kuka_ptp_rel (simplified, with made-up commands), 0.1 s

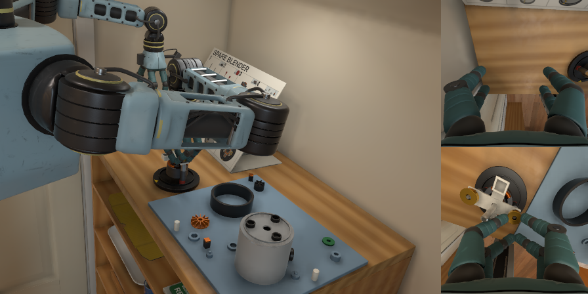R joints 79 26 -86 100 -100 91 -24, 438 -46 98, 0 0 -100, 13 -99 0, 17, tips 18 -16 130, 19 17 131, -19 7 127, -19 -6 127. L joints 105 34 -112 68 -73 82 -77, 585 234 160, 0 0 -100, -31 -95 1, 91, tips 18 53 131, 19 -54 131, -19 -53 131, -19 53 131. Torso joints 758. Base. Camera -208 -672 577, 71 55 -44, 65 -75 10

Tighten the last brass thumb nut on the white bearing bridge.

R: PTP_REL {A1 0.47, A2 0.57, A3 -0.47, A4 -0.06, A5 0.38, A6 -0.43, A7 -13.04}
R: GRIP(2.9)
R: SET_thumb({thumb_x 0.0, thumb_y -4.0, thumb_z 2.0})
R: SET_index({index_x 0.0, index_y 9.0, index_z 3.0})
R: SET_middle({middle_x 0.0, middle_y 1.0, middle_z 1.0})
R: SET_ring({ring_x 0.0, ring_y -3.0, ring_z 1.0})
L: PTP_REL {A1 -0.02, A2 -0.03, A3 0.00, A4 -0.06, A5 0.01, A6 0.00, A7 -0.02}
L: GRIP(90.9)
